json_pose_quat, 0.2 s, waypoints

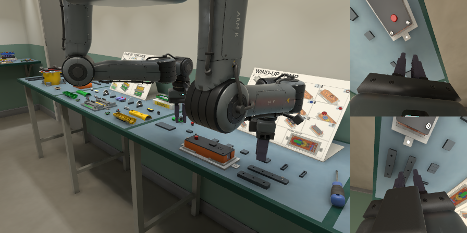R 337 -210 866, 0 0 -100, 87 50 1, 26. L 326 130 897, 0 0 -100, -77 64 0, 19. Base. Camera -362 -514 1245, 67 66 -34, 70 -71 0
{"right": {"position": [0.337, -0.210, 0.866], "rotation": [0.001, 0.499, 0.866, 0.003], "gripper": 0.026}, "left": {"position": [0.326, 0.130, 0.897], "rotation": [0.000, 0.424, -0.906, 0.000], "gripper": 0.019}, "base": [0.000, 0.000, 0.000]}

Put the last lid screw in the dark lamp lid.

{"right": {"position": [0.338, -0.231, 0.863], "rotation": [0.002, 0.308, 0.951, 0.002]}, "left": {"position": [0.328, 0.113, 0.896], "rotation": [0.001, 0.599, -0.800, 0.000]}}
